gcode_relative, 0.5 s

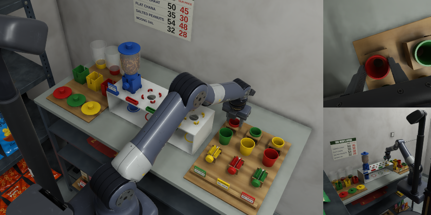R 694 -133 61, 21 0 -98, 0 -100 0, 49. Base. Camera -276 -411 1053, 59 41 -69, 58 -82 1

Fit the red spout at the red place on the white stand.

G91 G1 X-0.8 Y3.8 Z46.6 A0.0 B0.0 C0.0 S43.6
